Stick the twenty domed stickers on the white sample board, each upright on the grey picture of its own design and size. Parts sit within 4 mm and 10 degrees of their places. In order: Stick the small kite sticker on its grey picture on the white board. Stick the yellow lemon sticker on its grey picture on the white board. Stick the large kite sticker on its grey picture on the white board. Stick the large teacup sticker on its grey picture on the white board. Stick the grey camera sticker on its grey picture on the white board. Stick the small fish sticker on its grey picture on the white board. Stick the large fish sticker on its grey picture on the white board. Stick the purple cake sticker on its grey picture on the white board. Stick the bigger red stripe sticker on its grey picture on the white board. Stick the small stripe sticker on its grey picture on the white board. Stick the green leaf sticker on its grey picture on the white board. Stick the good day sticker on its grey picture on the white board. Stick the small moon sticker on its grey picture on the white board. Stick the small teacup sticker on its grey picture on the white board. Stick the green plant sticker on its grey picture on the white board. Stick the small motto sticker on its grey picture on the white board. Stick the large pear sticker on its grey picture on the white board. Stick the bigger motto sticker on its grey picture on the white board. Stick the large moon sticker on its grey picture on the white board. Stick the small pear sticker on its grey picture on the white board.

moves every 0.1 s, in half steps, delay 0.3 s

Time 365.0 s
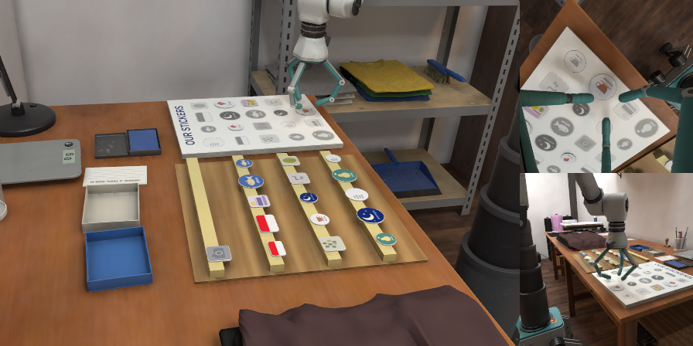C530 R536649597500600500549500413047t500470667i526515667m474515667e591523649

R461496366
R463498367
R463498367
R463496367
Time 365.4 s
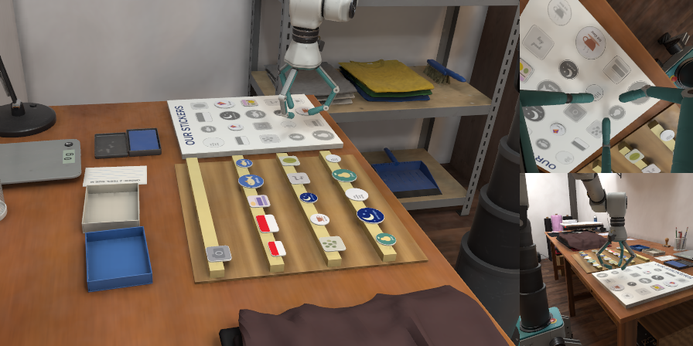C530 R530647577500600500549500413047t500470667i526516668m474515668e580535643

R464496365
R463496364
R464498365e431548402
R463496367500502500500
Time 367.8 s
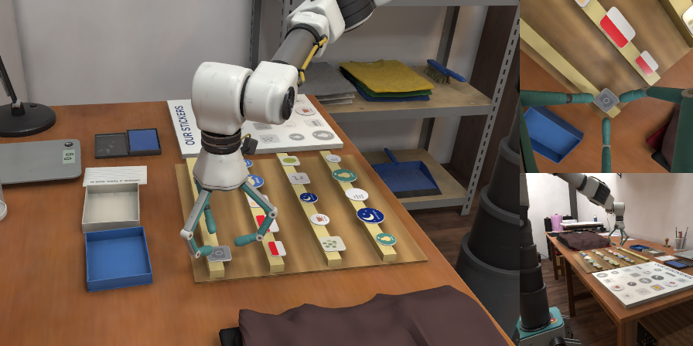C530 R493650449501600500547500412047t500470667i526516668m474515668e543560525

hold
hold
hold
R503506500
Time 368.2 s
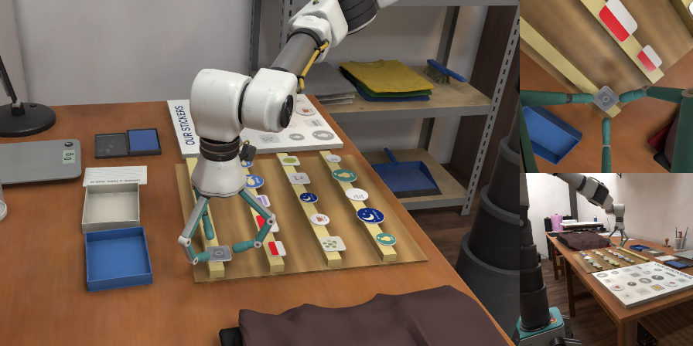C530 R493652448500600500547500412047t500470667i526516668m474515668e544561523

R503514500
R503518500
R503516500
R503510500
hold
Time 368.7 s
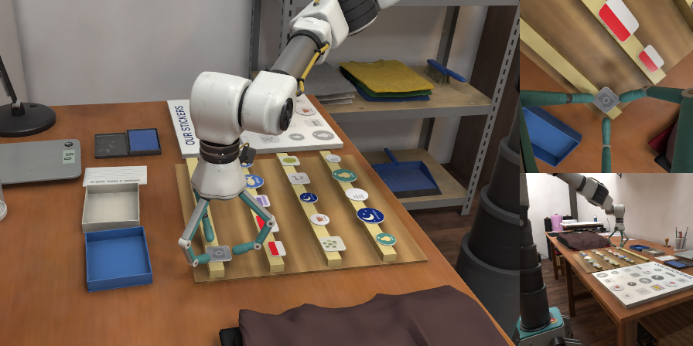C530 R493654449500600500547500412047t500470667i526516668m474515668e544561523

hold
Rt500502501i498498500m503499500
Rt500505501i496497500m505498500
Ri496497500m504498500
Rt500505500i496498500m503498500
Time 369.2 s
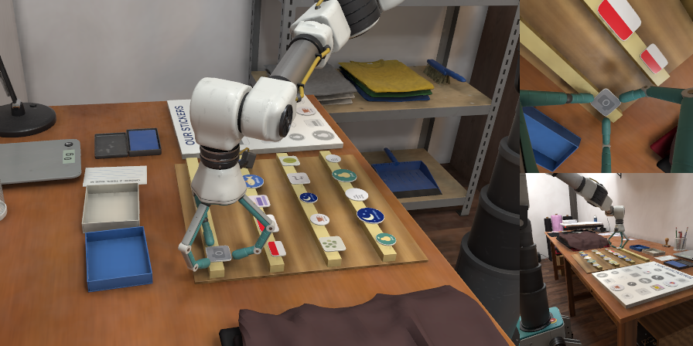C530 R493656449500600500547500412047t500470667i526516668m474515668e545562522

Rt500503498i495497498m503498498
Rt500504497i493496496m505497497
Rt500507497i491495496m508495496
hold
Rt500508497i490494496m509495496
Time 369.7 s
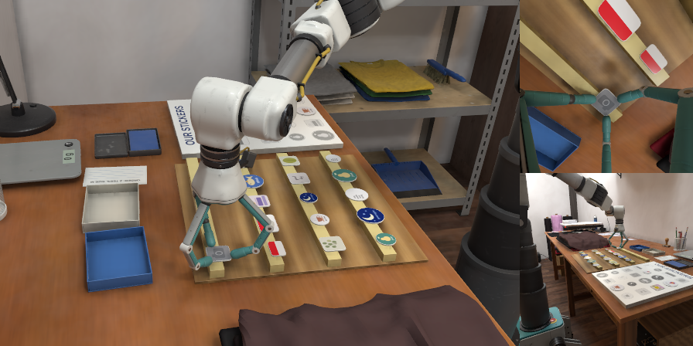C530 R493655449500600500547500412039t500474668i523514668m478513668e545562522

Rt500509497i489494496m510494496
Rt500509496i488493495m511494495
hold
Rt500511495i486492493m512493494
Rm513492494
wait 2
R501496498
R501492498
R503484503
R502476510t500510496i487493494m512493495
R507468526t500508497i489494495m510495496
R510464545
R512468573
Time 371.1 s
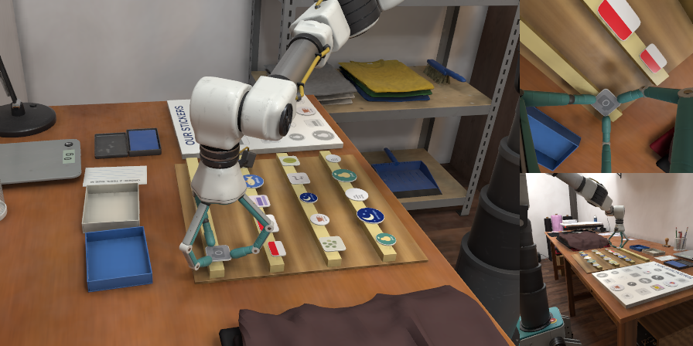C530 R493655448500600500547500412039t500474667i523513667m478513667e545562522

R515474597e473506619
R517484616
R521490627500498500500
R523496634
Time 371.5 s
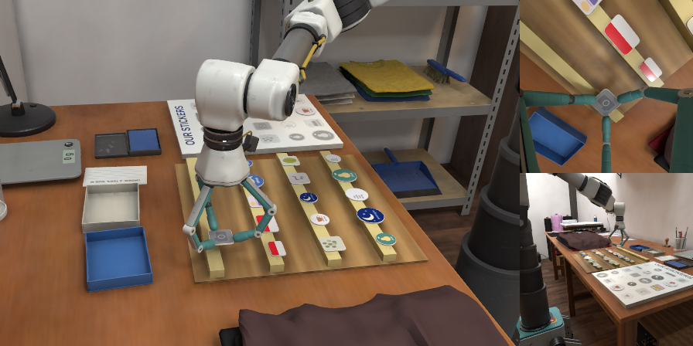C530 R494650455500600500547500412039t500474667i523514668m478513667e541562533

R523498634
R522498636
R522498636
R522498636e522486626
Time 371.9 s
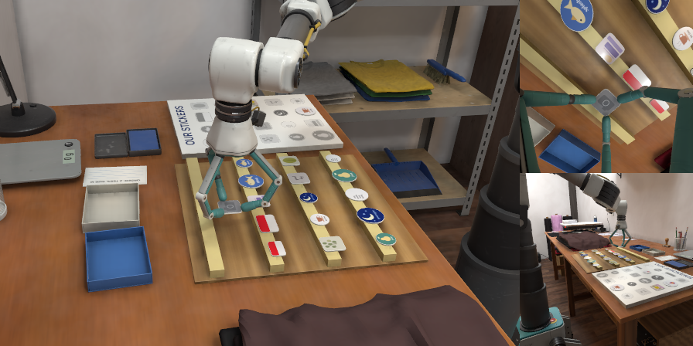C530 R496648476499600500548500412039t500474667i523514668m478513667e538564558

R520498635501498498500
R520498635
R522498636
R522498636
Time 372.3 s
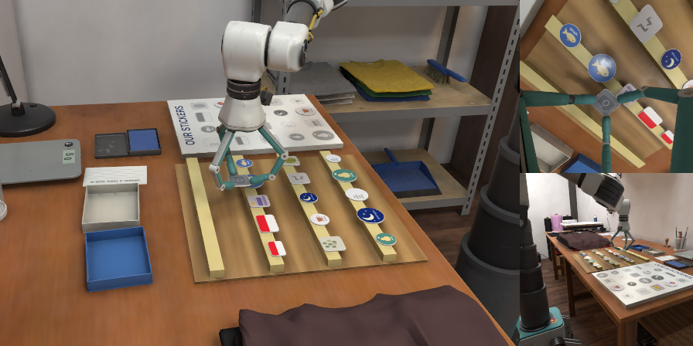C530 R500648499499600499548500412039t500474667i523514668m478513667e542564581

R522496636
R522498636
R522498636
R521498633501498498500
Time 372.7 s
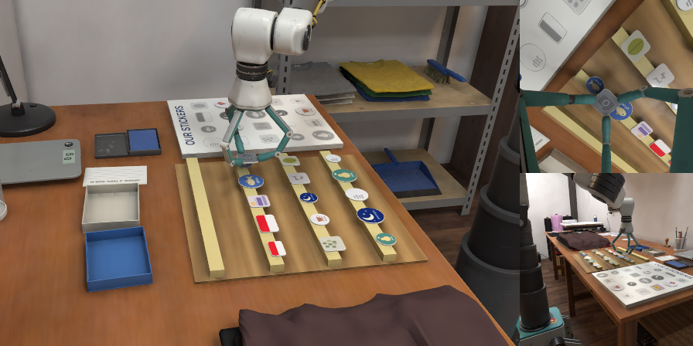C530 R502648520500600500549500413039t500474667i523514668m478513667e548560602

R520496635
R520500635
R521504633
R520516619
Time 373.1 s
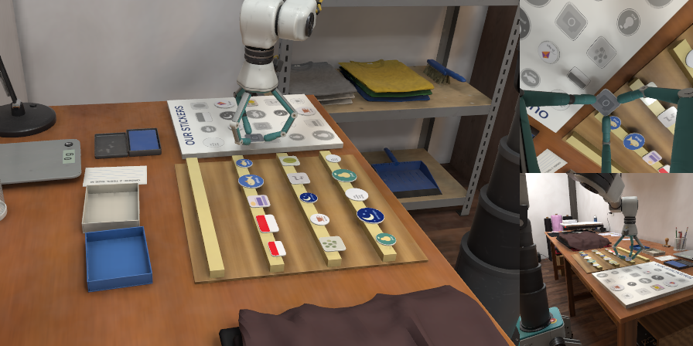C530 R506648546500600500549500413039t500474667i523514668m478513667e558554619

R516526599
R511536567502498501500
R508536540t500507498i490493495m511495495
R506530521e503498503
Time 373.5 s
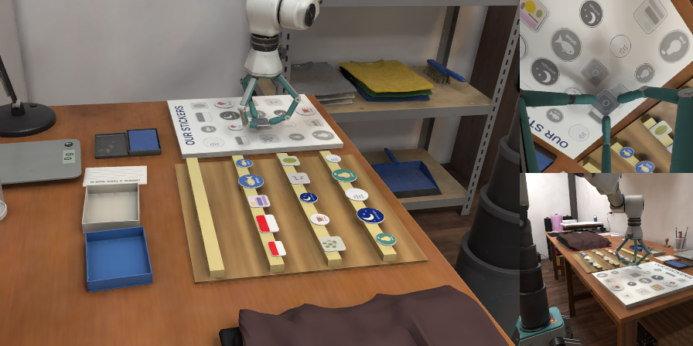C530 R509649569500600500549500413039t500474667i523514668m478513667e568546632

R504520508
R502510501
hold
R503502500t500508497i488495495m511493494
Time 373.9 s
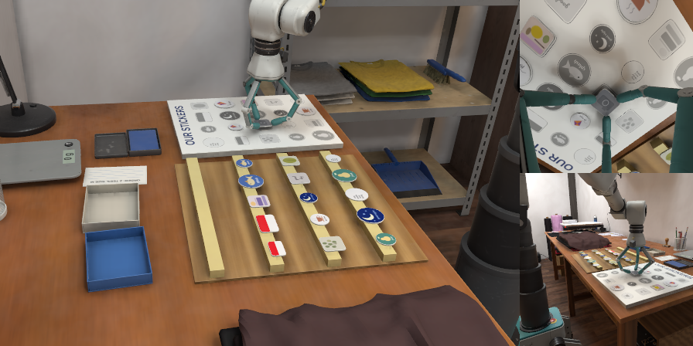C530 R510655578500600500550500413039t500474667i524512667m478513667e571544635

Rt500509496i487495494m512492493
Rt500510496i485494494m514492493
Ri485493493m514491492
Rt500510496
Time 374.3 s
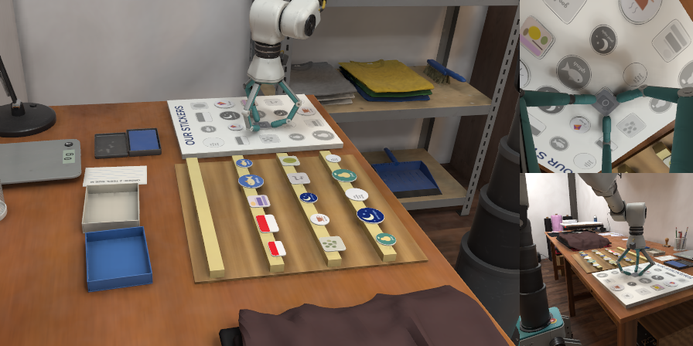C530 R510657579500600500550501413039t500474667i524512668m478513667e571544635

Ri485493493
R501498498500500500500
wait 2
Ri484494493
hold
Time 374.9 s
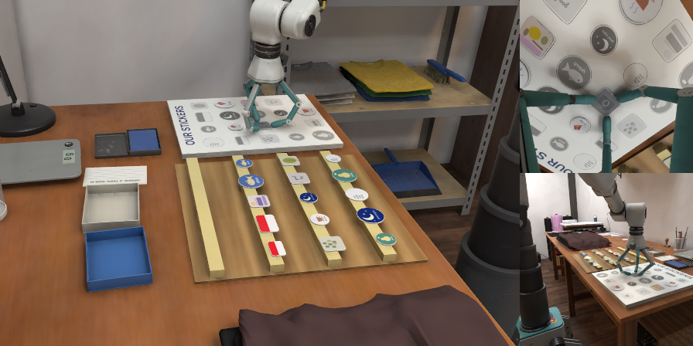C530 R510657579499600501550501413039t500475667i524513668m478514667e571544635

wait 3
Rt500507497i488496495m510493495
Rt500502499i496499499m503498499
Rt500499500i501500500m499500500
Rt500498500i501501500m499501500
Rt500497500i502501500m498501500
Rt500497500i503502500m497502500
Rt500498500
Rt500498500i501501500m498501500
Rt500499501m499500500
hold
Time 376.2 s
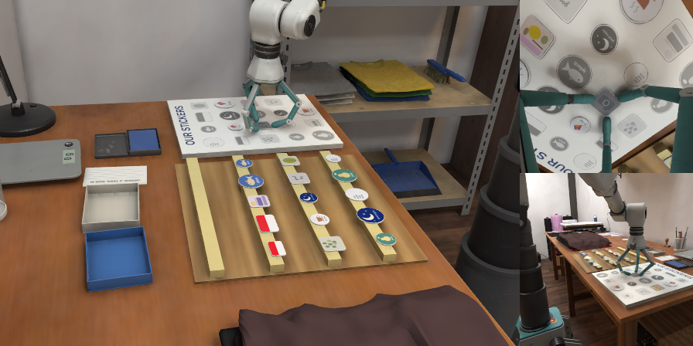C530 R510657579499600500550501413044t500472667i525514668m476515667e571544635

hold
R503490497
R502482494t500499500
R502468486
R498456472498502499500
R494452445
R486456420500502500500
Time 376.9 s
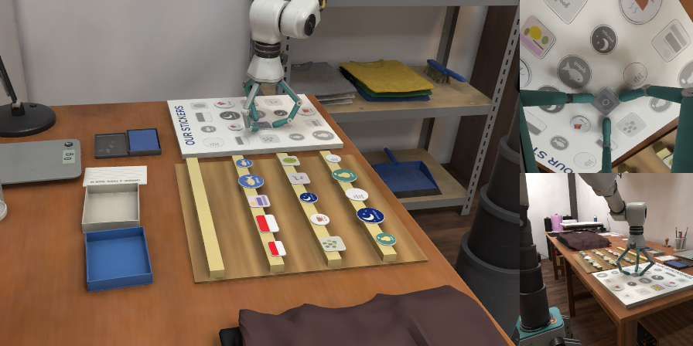C530 R510656578500600501550501413048t500470668i527515668m474516668e571544635

R486470399500502500500
R480480387
R481490382500502500500
R481494382500502500500
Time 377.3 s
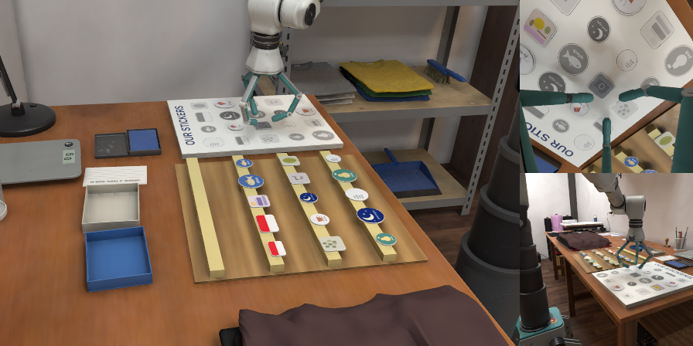C530 R509650573500600500549500413048t500469668i527515668m474516668e569544633

R481498382
R482502385500504500500e448534422
R484508392
R483514405
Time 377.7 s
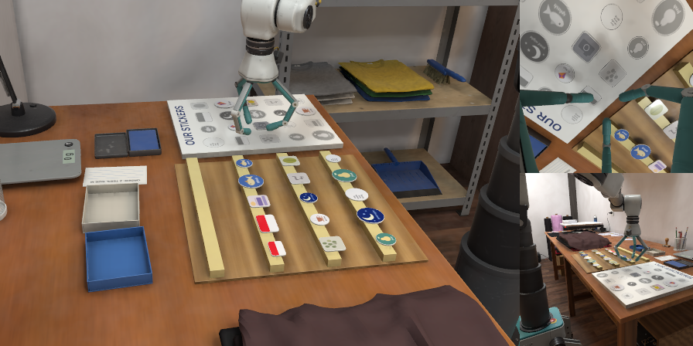C530 R505647552500600500548500412048t500469668i527515668m474516668e560551622

R490520431
R493522455
R498518477
hold
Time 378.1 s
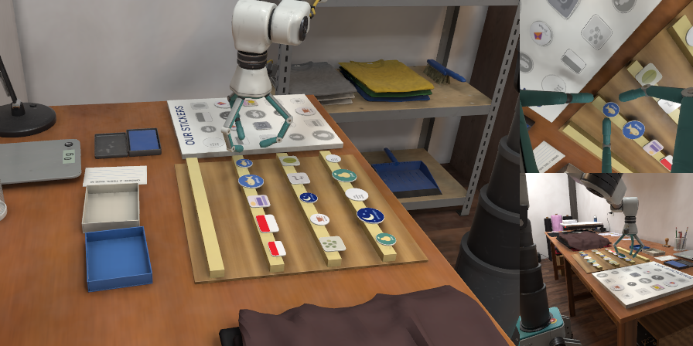C530 R502648533500600500547500412048t500469668i527515668m474516668e551557609

R503504497
hold
R503498500
hold
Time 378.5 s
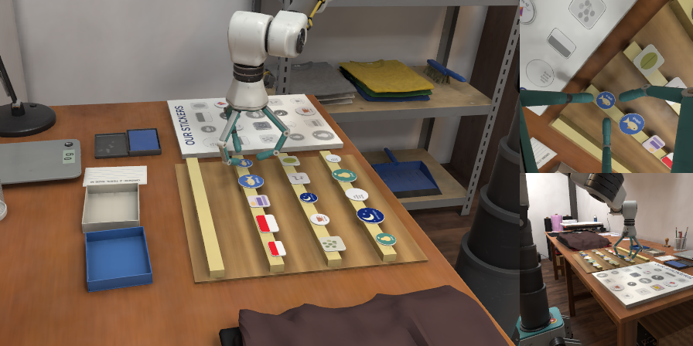C530 R501652528500600500547500412048t500469668i527515668m474516668e549560603

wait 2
R501506498t500503500i497499500m502498500
R501514498t500505500i495498500m504497500
R501518498t500505500m504497500
R501516498t500502499i497498499m503498499
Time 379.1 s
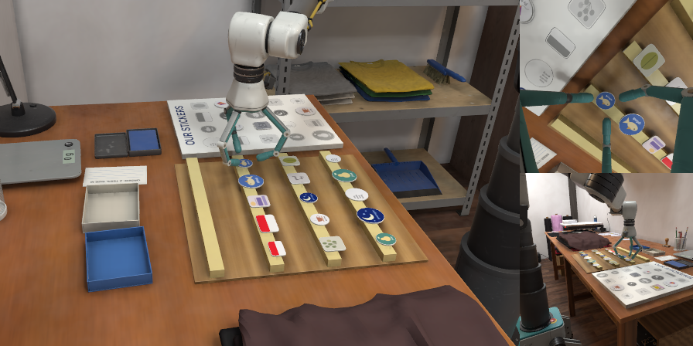C530 R501652528500600500547500412048t500469668i527515668m474516668e549560604

Rt500506497i493496497m507496497
Rt500501500i499500500m501500500
Ri501501501m499501501
hold
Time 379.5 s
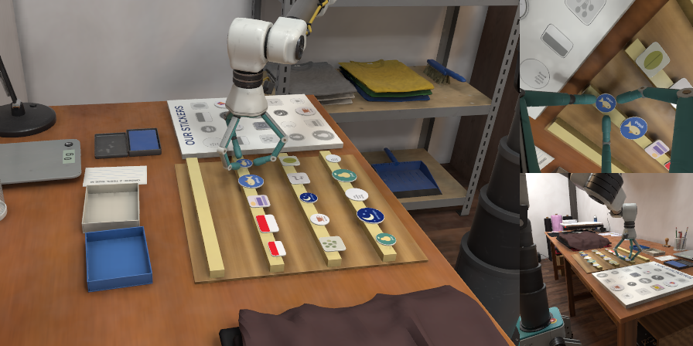C530 R501655528500600500547500412037t500475667i521512667m479512667e550561603

Rt500498501
hold
hold
Rt500499501
R502500501
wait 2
Rt500504501i496497500m504497500
hold
Rt500505500i496497500m504497500
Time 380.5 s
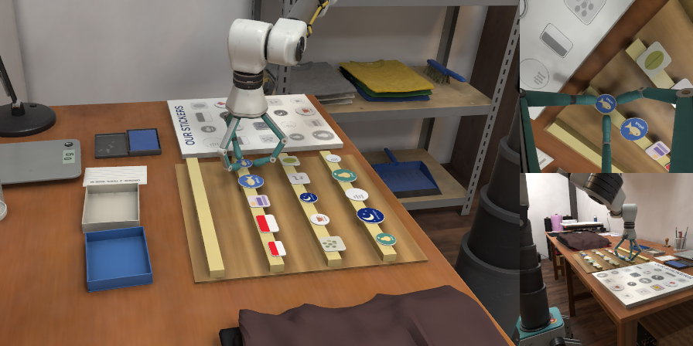C530 R501656528500600500547500412036t500476667i521512667m479512667e550562603

Rt500501499i497498498m501499499
Rt500503497i495497497m503498497
Rt500502498m503498498
hold
Rt500503499i494497498m504498498
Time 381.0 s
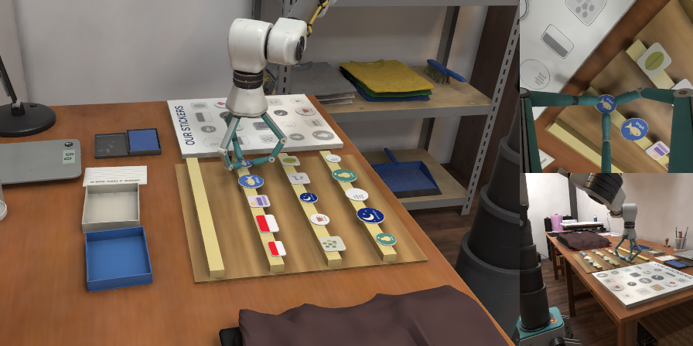C530 R501655528500600500547500412029t500480667i519511668m482510667e550562603

Rm505498498
Rt500504498i493496497m506497497
hold
Rt500506498i491495496m508496497
hold
Rt500507497i490494495m509496496
Ri489494494m510495495
Rt500508496i488493494
Ri487493494m511494494
R501496498
R501492498
R499484502
R496476507t500505498i491495496m508496497
R490468521
R482464537500498500500
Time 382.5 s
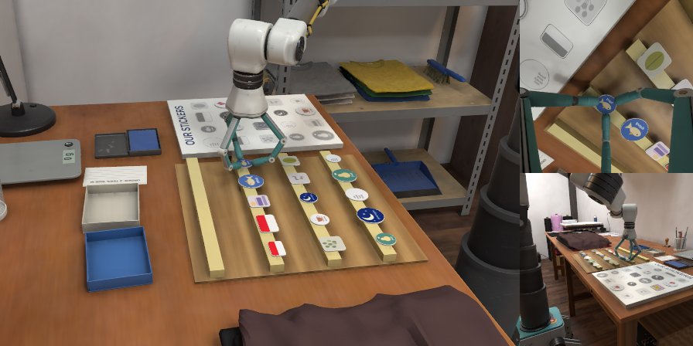C530 R501655528500600500547500412029t500480666i519511667m482510666e550562603

R470466561m508497496
R458474585
R448484602500498500500
R443492614
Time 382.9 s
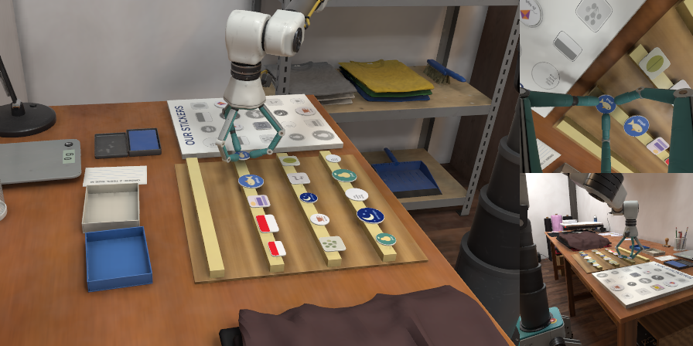C530 R499651531500600500547500412029t500480666i519511667m482509667e550559605

R439498619
R439504619502498501500e511476527
R445514605
R455526590502498501500
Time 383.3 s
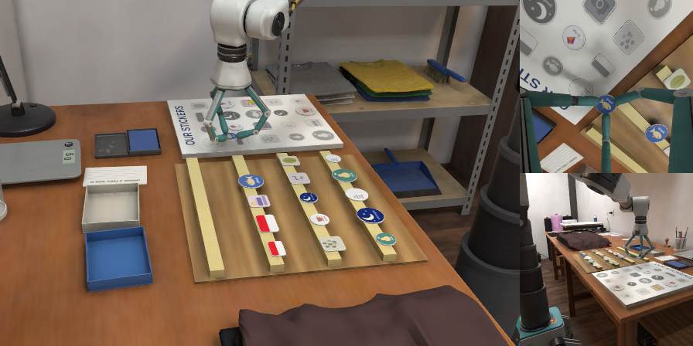C530 R491648547500600500548500412029t500480666i519511667m482510667e552554612

R470534561
R482536537502498501500
R493528515
R499520507
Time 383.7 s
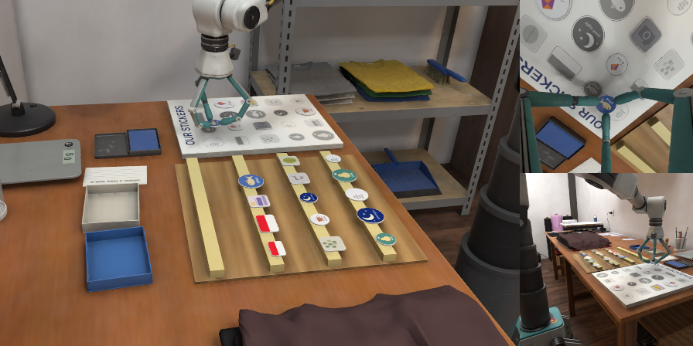C530 R481651566500600500549500413029t500480666i519511667m482510667e554551616

R502510501
R503504500
R501500498
hold
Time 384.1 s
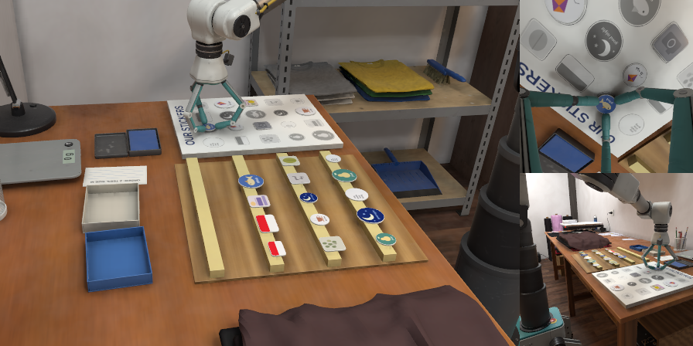C530 R478656571500600500550500413029t500480666i519511667m482510667e554553615

hold
Rt500504498i493496497m506497497
Rt500501499i497499499m502499499
Rt500499500i501500500m499500500
Rt500498500i501501500m499501500
Rt500497500i502501500m498501500
Rt500497500i503502500m497502500
Rt500494500i505503500m494504500
Rt500493501i505503501m493504501
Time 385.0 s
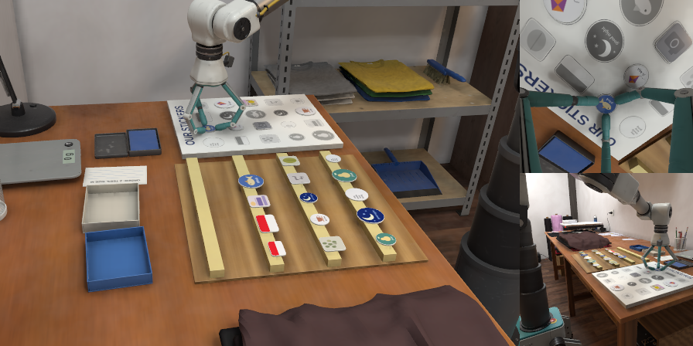C530 R478657571500600500550500413030t500479666i520511667m482510667e554554614

hold
hold
Rt500498501m499501500
Ri502501500
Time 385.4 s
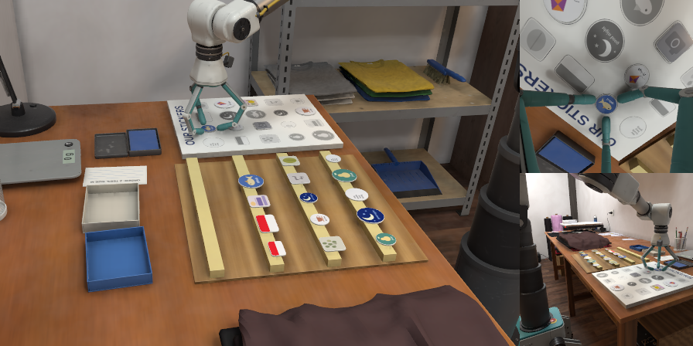C530 R478657571500600500550500413040t500474666i523513667m477513667e553554614

hold
Rt500499501i501501500
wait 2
R504492498t500499501
R504482495
R509466486t500499501
R513454475
R524450450500502500500t500501499
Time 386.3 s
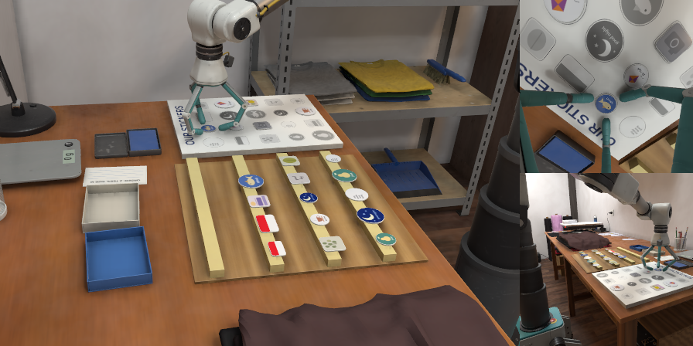C530 R478657571500600501550501413048t500470667i527515667m474515667e553554614

R533454426t500501499
R544468401
R551482386500502500500e483510473
R555492379
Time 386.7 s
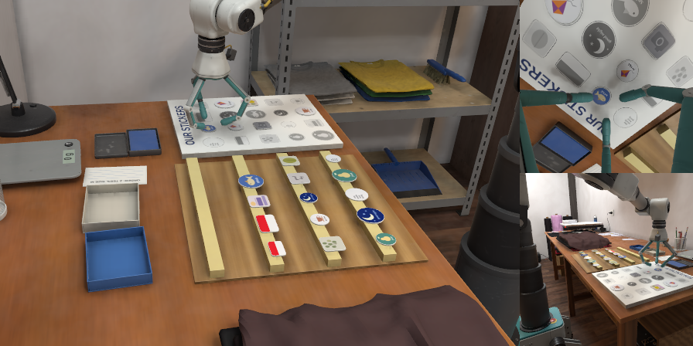C530 R480651567500600500549501413049t500469668i527515667m474515667e554552616

R555494376
R556496377498502499500
R557498376
R556500377
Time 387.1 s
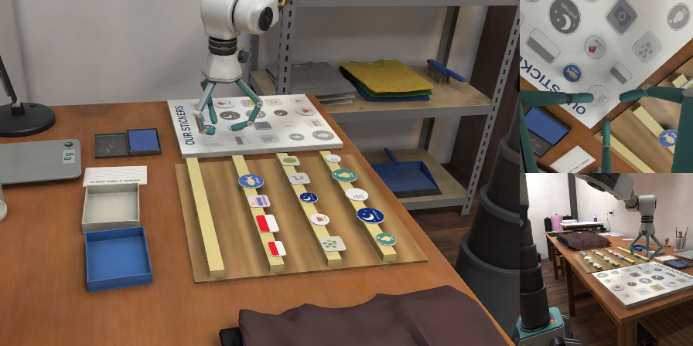C530 R487647550499600501548501412048t500470667i527515667m474515667e551553612

R555502379500502500500
R550508391
R543514405500502500500
R533520433e491520458
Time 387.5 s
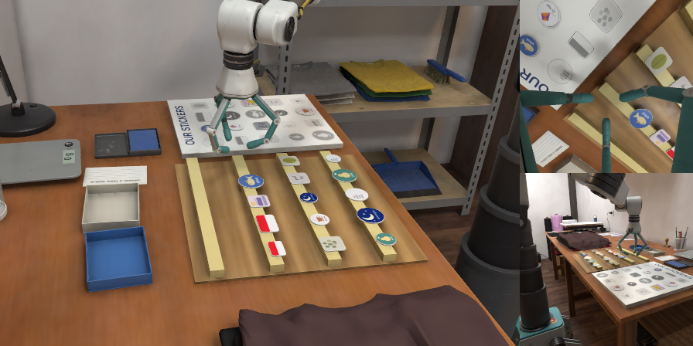C530 R495647531500600500548500412048t500470667i527515667m474515667e548558603

R520522457
R510518479
R505512491
hold
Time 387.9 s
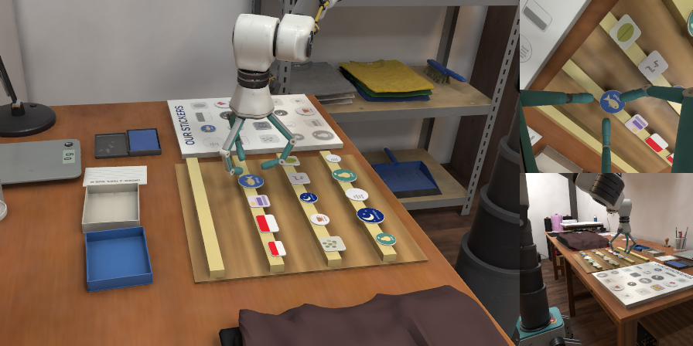C530 R503649513500600500547500412048t500470667i527515667m474515667e545563593

hold
R503498500
hold
hold
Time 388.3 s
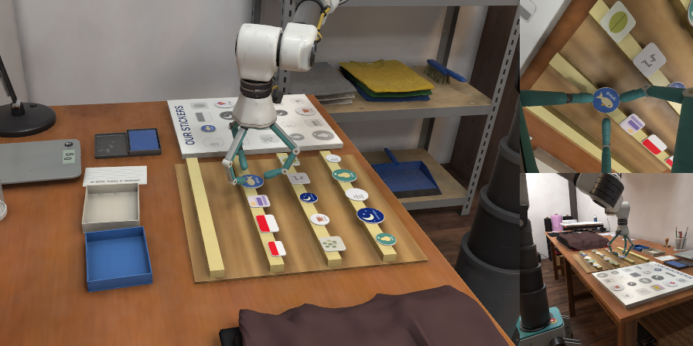C530 R505652509500600500547500411048t500470667i527515667m474515667e545565591

R501506498
R501514498
R503518500
R503516500
hold
R501502498
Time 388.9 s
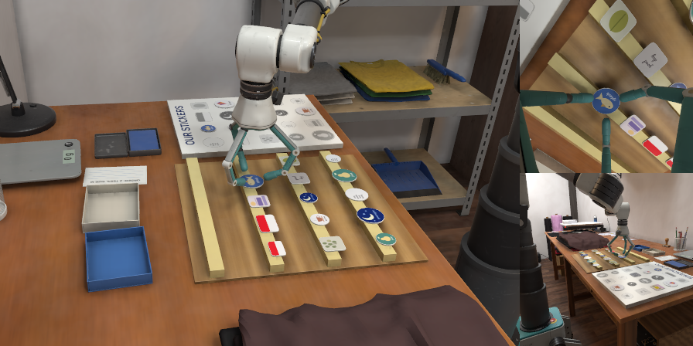C530 R505653510500600500547500411048t500470667i527515667m474515667e545565590

hold
hold
Ri499500500
Rt500503499i496497499m504498499
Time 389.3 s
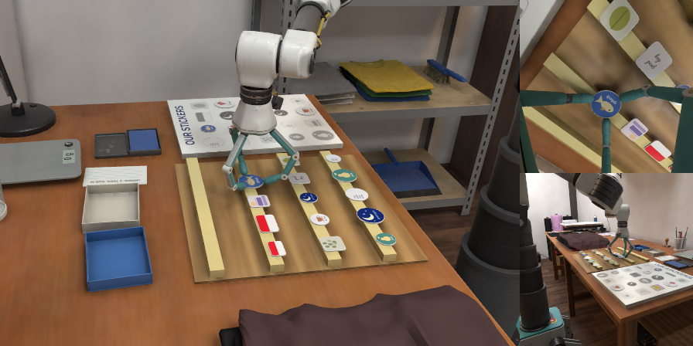C530 R505656510500600500546500411048t500470667i527515667m474515667e546566590

Rt500504499i494496498m506497498
hold
Rt500503499
Rt500503499i494497498
Rt500504499m505497498
Rt500505499i493496498m506497498
Rt500506498i492496497m507496497
Ri491495497
Rt500507497i490495496m508495496
hold
Rt500508496i489494495m510494495
Rt500509496i488493495m511494495
hold
R501496498t500510496i487493494m512493495
R503492500
R503484503
R502476510
R501468524
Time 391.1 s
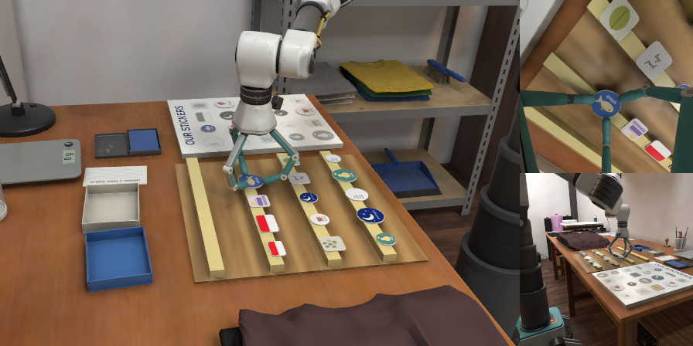C530 R505656510500600500547500411044t500472666i525515667m476514666e546566590

R502464544500498500500
R503468571
R505474596
R505484619
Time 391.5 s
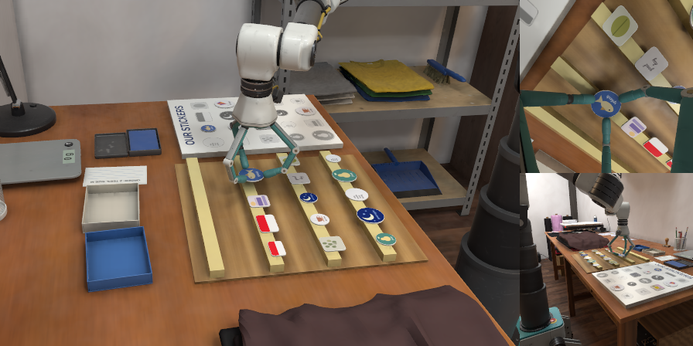C530 R505652512500600500547500411044t500473666i525515667m476514667e546564592

R503490633
R503496639
R505498643500498500500
R505498643e556448589
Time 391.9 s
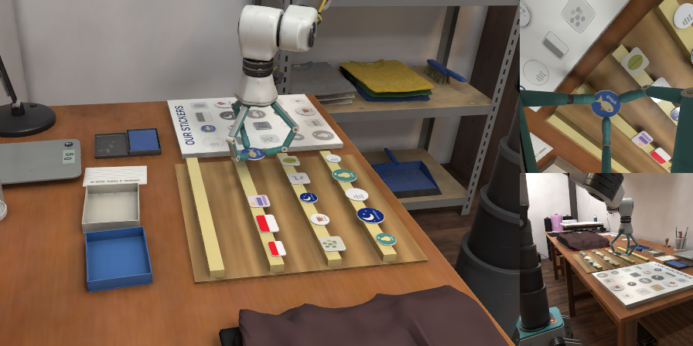C530 R505648529500600500547500412044t500473666i525515667m476514667e550560605

R504496642e555442583
R506496641
R504496642501498498500
R505500643
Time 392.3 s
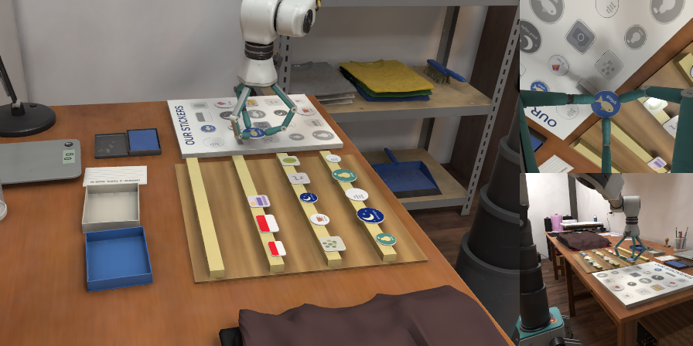C530 R505648550500600500548500412044t500473666i525515667m476514667e559552621

R503504639
R505516624
R505528603502500501500
R503534571502498501500
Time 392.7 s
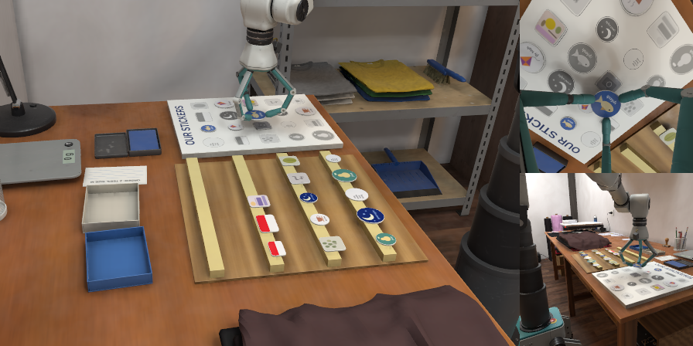C530 R506648578500600500549500413044t500473666i525515667m476514667e568543633

R501536543
R500528518
R502520507
R503510503
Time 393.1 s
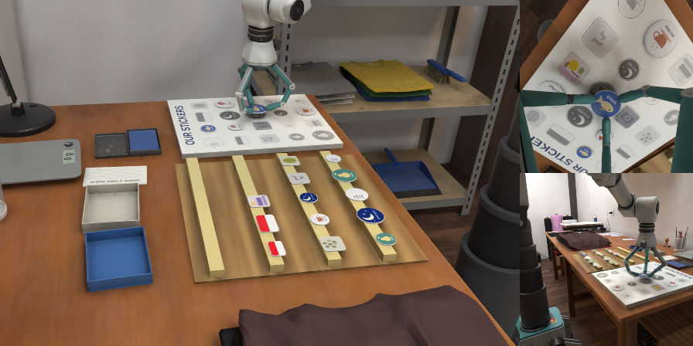C530 R506652594500600500549500413044t500473666i525515667m476514667e575539639

R503504500
hold
R503500497
hold
